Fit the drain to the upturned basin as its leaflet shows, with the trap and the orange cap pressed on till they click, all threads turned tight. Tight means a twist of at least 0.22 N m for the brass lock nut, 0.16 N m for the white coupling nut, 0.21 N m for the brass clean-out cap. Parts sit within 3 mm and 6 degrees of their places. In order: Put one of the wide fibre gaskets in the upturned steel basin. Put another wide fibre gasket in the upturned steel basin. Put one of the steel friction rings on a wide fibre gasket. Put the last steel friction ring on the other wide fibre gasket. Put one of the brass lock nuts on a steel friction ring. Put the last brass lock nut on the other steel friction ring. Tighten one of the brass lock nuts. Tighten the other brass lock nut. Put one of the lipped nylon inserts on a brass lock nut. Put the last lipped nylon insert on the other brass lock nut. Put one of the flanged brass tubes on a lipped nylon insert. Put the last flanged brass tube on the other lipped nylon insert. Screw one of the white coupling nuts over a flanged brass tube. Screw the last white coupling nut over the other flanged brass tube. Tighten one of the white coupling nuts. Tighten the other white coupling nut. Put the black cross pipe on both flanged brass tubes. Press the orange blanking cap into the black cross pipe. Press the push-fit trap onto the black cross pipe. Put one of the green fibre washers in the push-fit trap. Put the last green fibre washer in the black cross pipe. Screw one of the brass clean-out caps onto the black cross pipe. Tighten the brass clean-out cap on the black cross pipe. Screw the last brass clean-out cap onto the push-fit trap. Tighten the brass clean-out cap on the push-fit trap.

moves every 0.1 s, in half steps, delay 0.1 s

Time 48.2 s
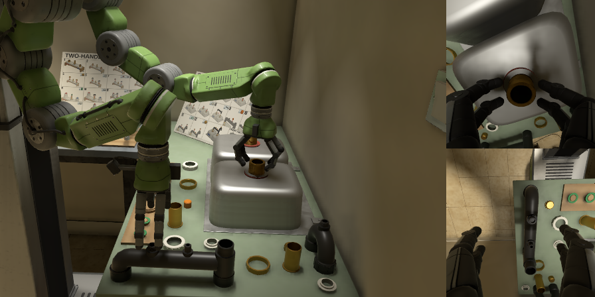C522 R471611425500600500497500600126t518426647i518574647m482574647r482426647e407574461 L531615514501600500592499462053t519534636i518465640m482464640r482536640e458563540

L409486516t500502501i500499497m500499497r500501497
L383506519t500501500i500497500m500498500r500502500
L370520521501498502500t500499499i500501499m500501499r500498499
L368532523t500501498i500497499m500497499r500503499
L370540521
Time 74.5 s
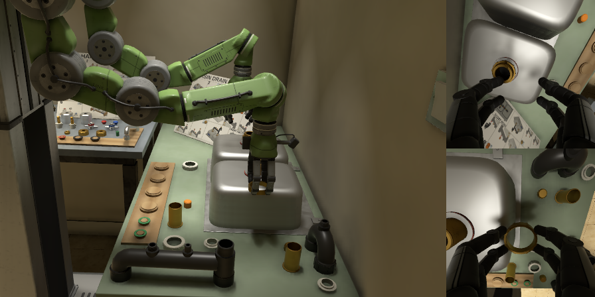C522 R531614485501600499512499401044t519470646i518530646m482530646r482470646e454559467 L519601575500600500405500469057t519537646i518464646m482463646r482537646e448566563

R499440619502462501500
R498462604502460501500
R497486585502462501500
R497510551502470501500
R498524520502478499500
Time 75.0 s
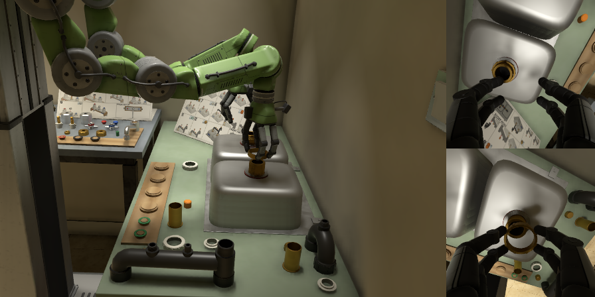C522 R531605513500600499546499411044t519470646i518530646m482530646r482470646e461549481 L519601575500600500405500469057t519537646i518464646m482463646r482537646e448566563

R499518504502488499500
hold
hold
R497498497500500500500
hold
hold
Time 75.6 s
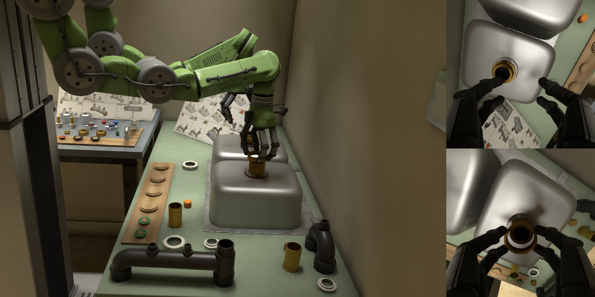C522 R531608515500600500553500415044t519470646i518530646m482530646r482470646e461550482 L519600575500600499405500469057t519537646i518464646m482463646r482537646e448566563

R499504498
R501510496
R501514496
R497516497
R497520497
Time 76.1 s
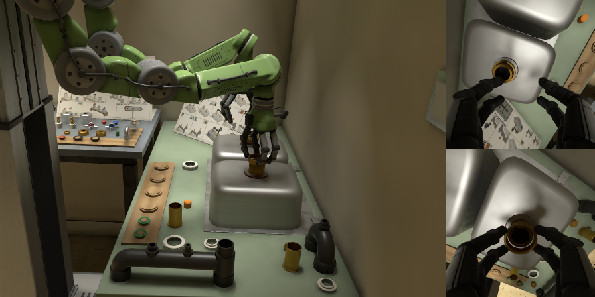C522 R532611514500600500553500415044t519470646i518530646m482530646r482470646e461550482 L519601575500600499405500469057t519537646i518464646m482463646r482537646e448566563

R498526499
R498524499
R498516499
R499506498
hold
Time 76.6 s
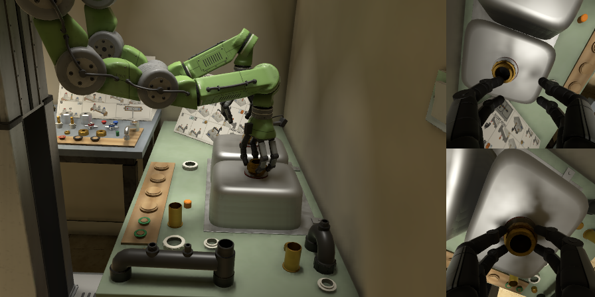C522 R532617514500600500553500415044t519470646i518530646m482530646r482470646e461553482 L519601575500600499405500469057t519537646i518464646m482463646r482537646e448566563

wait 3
R499500498
hold
hold
L513500498502494501500
L528504498502486501500
L544514499500480500500
L551524499501476498500
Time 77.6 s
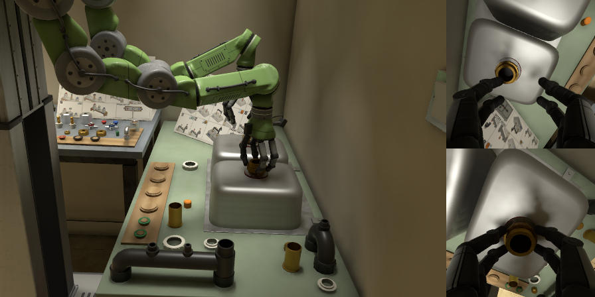C522 R532617514500600500553500415044t519470646i518530646m482530646r482470646e461553482 L522601575500600500407500464057t519537646i518464646m482463646r482537646e451566564

L539528497501478498500
L516526496501484498500
L502516499501492498500
hold
hold
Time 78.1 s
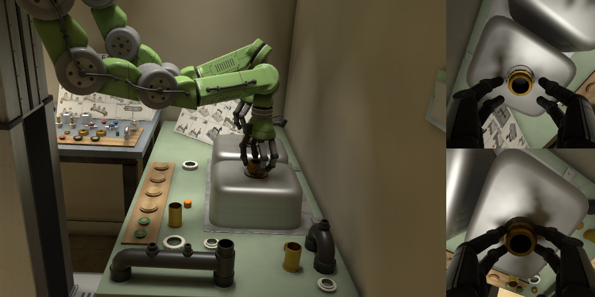C522 R532617514500600500553500415044t519470646i518530646m482530646r482470646e461553482 L530608574500600500414500450057t519537646i518464646m482463646r482537646e457568564

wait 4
L497498497
hold
hold
hold
Re502510501 L499506498e504512501
L499516498
